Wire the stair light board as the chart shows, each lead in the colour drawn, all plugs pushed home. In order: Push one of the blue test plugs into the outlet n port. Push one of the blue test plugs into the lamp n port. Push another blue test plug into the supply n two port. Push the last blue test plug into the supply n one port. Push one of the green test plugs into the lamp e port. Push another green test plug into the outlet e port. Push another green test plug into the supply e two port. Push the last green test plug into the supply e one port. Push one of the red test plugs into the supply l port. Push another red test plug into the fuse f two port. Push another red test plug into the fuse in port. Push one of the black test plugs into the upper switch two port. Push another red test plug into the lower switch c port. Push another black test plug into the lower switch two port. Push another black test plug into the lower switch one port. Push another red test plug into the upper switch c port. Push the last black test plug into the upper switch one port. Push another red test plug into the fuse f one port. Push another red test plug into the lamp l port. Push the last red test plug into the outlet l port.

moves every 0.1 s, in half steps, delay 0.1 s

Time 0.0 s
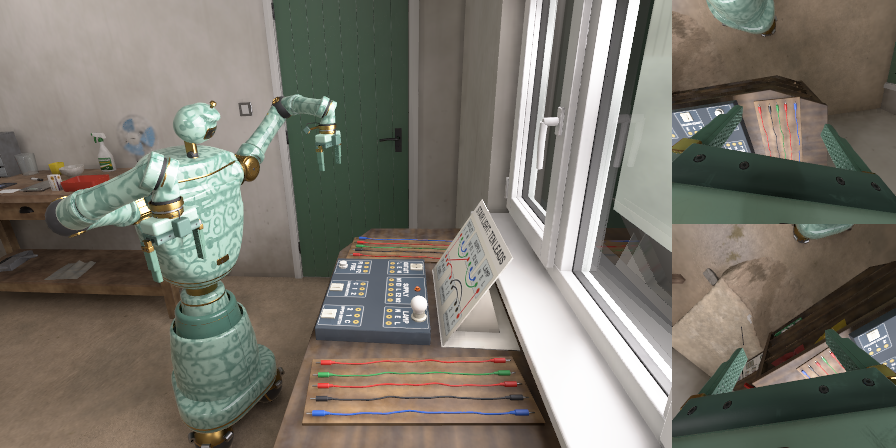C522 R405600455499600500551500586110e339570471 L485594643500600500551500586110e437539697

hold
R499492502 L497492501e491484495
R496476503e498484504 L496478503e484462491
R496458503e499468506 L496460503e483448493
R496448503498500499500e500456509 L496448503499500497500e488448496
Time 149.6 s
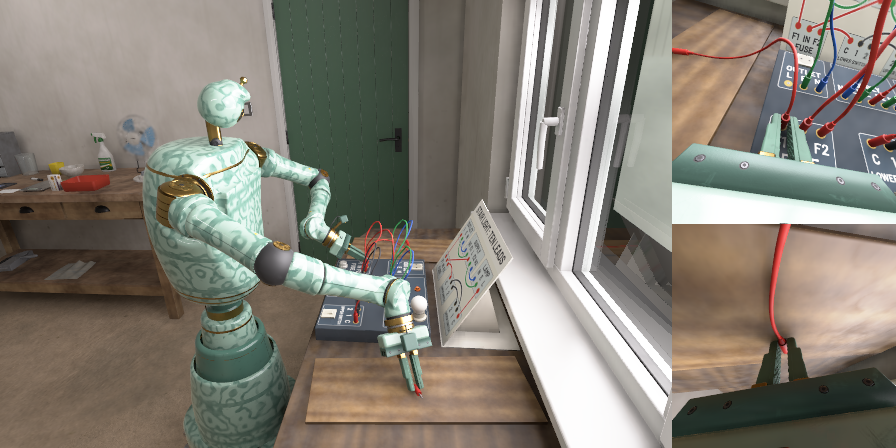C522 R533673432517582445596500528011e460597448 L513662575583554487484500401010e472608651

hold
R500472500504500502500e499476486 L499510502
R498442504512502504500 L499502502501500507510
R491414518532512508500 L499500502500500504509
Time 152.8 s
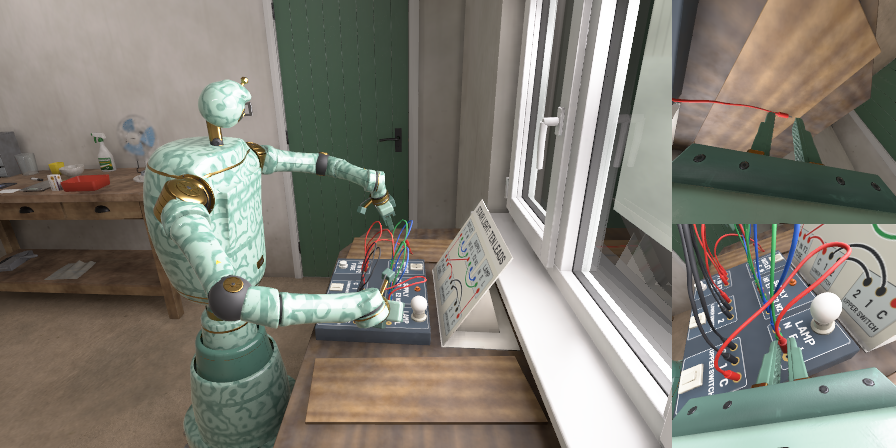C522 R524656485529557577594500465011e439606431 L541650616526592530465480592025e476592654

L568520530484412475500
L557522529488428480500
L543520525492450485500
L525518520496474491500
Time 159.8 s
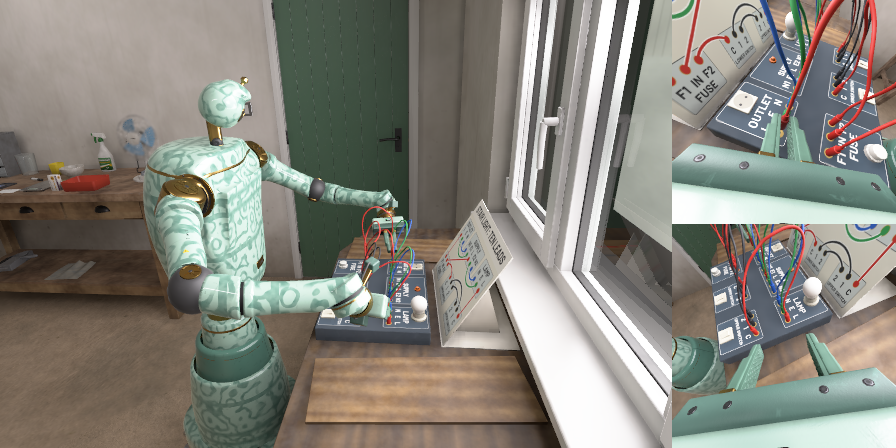C522 R512639461526566570594500465061e426592419 L536655572504556417400500495011e468617647

hold
hold
hold
hold
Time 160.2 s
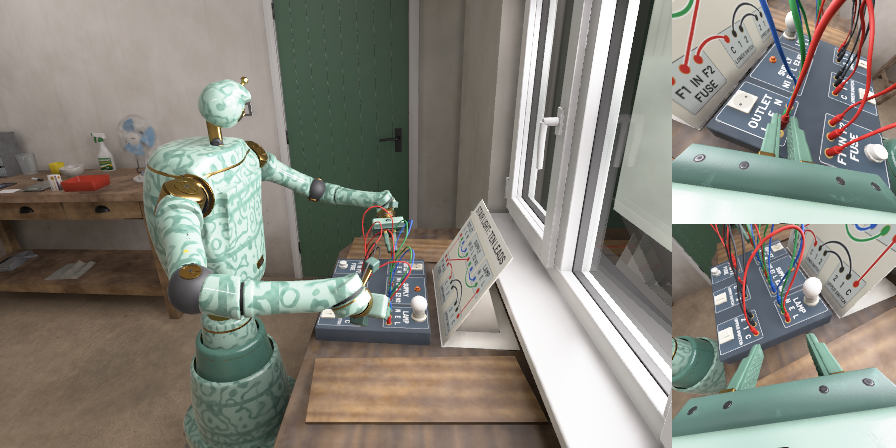C522 R512639461526566570594500465061e426593419 L536655572504556417400500495011e468617647

L497498501
hold
hold
hold
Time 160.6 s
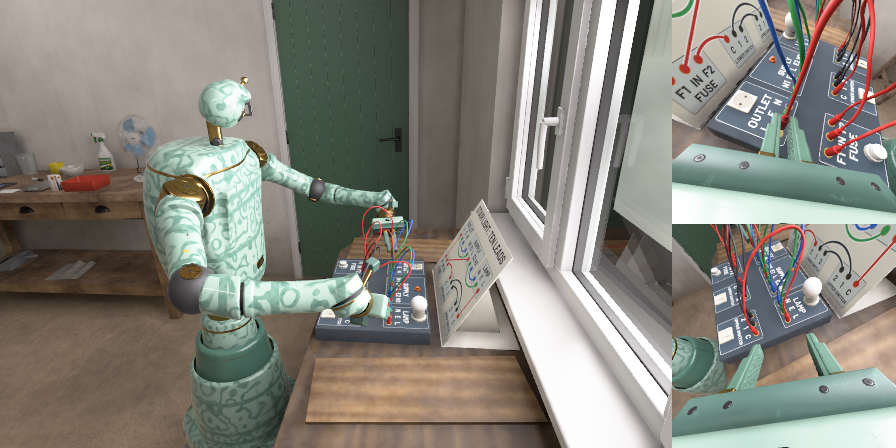C522 R512639461526566570594500465061e426593419 L536655572504556417400500495011e468617647

hold
L499506502503500499500
L499514502504500500500
L497518501
L498518499
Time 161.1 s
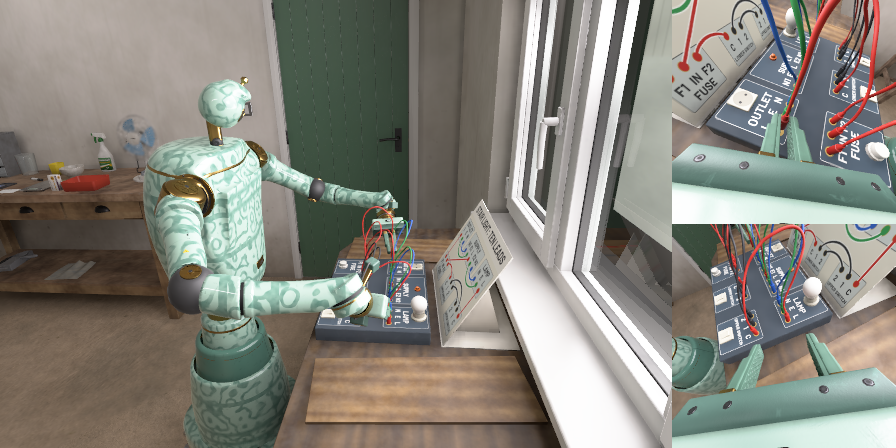C522 R512639461526566570594500465061e426593419 L536657572504557418400500495011e468617647

L500516500
L500510500
hold
hold
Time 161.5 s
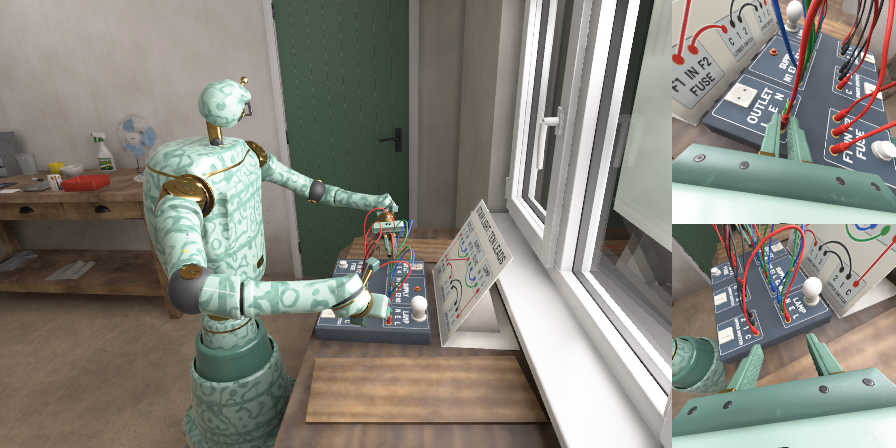C522 R512639461526566570594500465061e426593419 L536659572504557418400500495011e468618646

L499504502
hold
L499506502
L499516502
L499526502
L497524501
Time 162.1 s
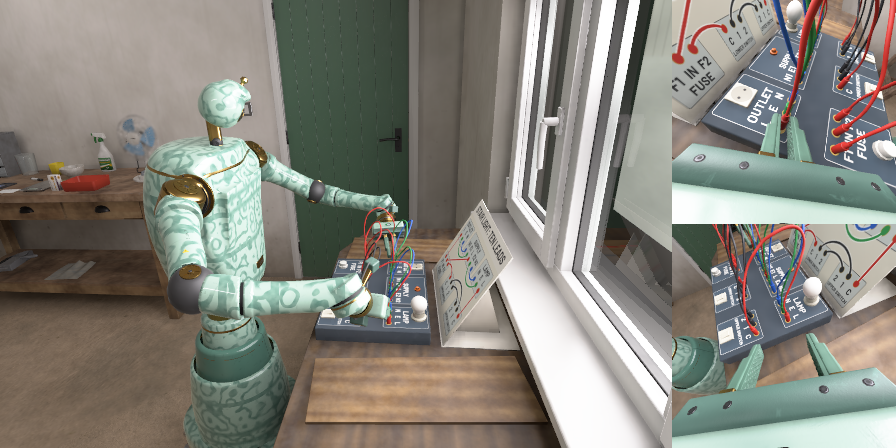C522 R512639460526566570594500465061e426593419 L536660572504557418400500495011e468618645

L497522501
hold
hold
hold
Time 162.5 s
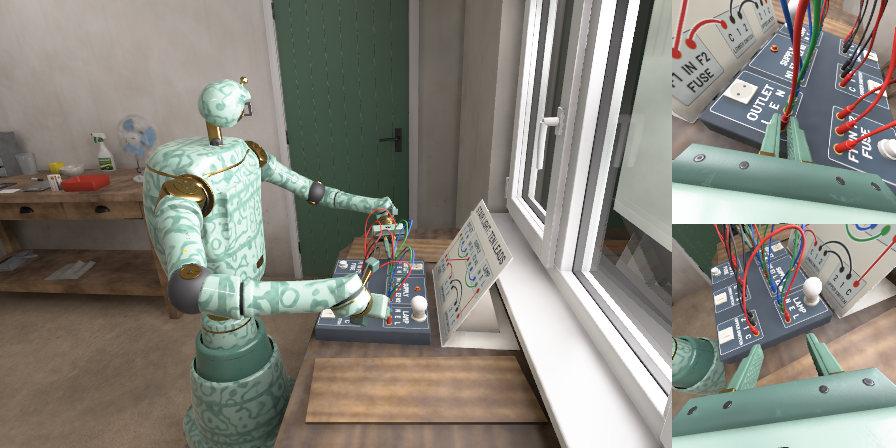C522 R511639461526566570594500465061e426593419 L536662572505556417400500495011e467619645

L497508501
L497502501504500500510
L497502501504500500508
L497502501502500501500
